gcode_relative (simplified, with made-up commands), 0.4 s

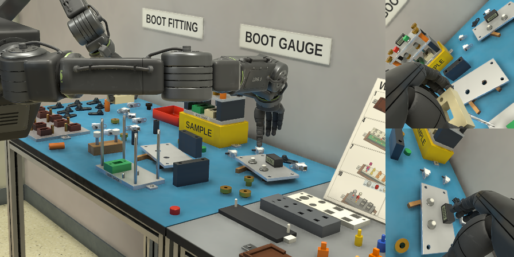R 632 -251 124, 0 1 -100, 72 69 1, 81, tips 13 -10 103, 18 89 104, 3 90 105, -11 90 102, -24 88 86. L 404 29 190, 0 1 -100, -100 -5 0, 52, tips 13 -6 104, 18 -71 105, 3 -71 105, -10 -71 102, -23 -67 92. Base. Camera -338 -1383 549, 54 80 -27, 83 -55 4

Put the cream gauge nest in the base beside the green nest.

T1 G91 G1 X0.0 Y-0.3 Z-0.1
T2 G91 G1 X-18.5 Y-73.6 Z-67.2 A-0.2 B0.2 C0.9 S37.8
